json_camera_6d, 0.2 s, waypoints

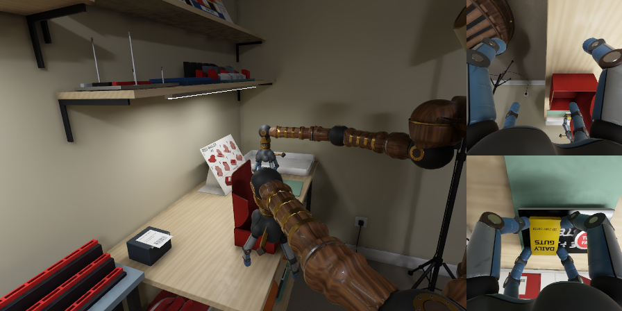R 204 128 1613, 4 96 28, -91 16 -39, 77, tips 0 -48 178, 51 2 178, 3 48 177, -50 -2 177. L 136 292 827, 18 78 60, -90 38 -22, 184, tips 0 102 179, 102 0 179, 0 -101 179, -102 0 179. Base. Camera 1439, -4 -96 -29
{"right": {"position": [0.204, 0.128, 1.613], "rotation": [0.415, 0.240, -0.878, -0.909, 0.157, -0.387], "gripper": 0.077, "thumb": [0.000, -0.048, 0.178], "index": [0.051, 0.002, 0.178], "middle": [0.003, 0.048, 0.177], "ring": [-0.050, -0.002, 0.177]}, "left": {"position": [0.136, 0.292, 0.827], "rotation": [0.402, 0.493, -0.771, -0.897, 0.380, -0.225], "gripper": 0.184, "thumb": [0.000, 0.102, 0.179], "index": [0.102, 0.000, 0.179], "middle": [0.000, -0.101, 0.179], "ring": [-0.102, 0.000, 0.179]}, "base": [0.000, 0.000, 0.000]}

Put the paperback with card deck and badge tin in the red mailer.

{"right": {"position": [0.204, 0.129, 1.614], "rotation": [0.414, 0.244, -0.877, -0.909, 0.157, -0.386], "gripper": 0.062, "thumb": [0.000, -0.040, 0.176], "index": [0.038, -0.006, 0.174], "middle": [-0.003, 0.040, 0.175], "ring": [-0.041, 0.004, 0.175]}, "left": {"position": [0.136, 0.293, 0.827], "rotation": [0.402, 0.493, -0.772, -0.897, 0.380, -0.225], "gripper": 0.184, "thumb": [0.000, 0.102, 0.179], "index": [0.102, 0.000, 0.179], "middle": [0.000, -0.102, 0.179], "ring": [-0.102, 0.000, 0.179]}, "base": [0.000, 0.000, 0.000]}
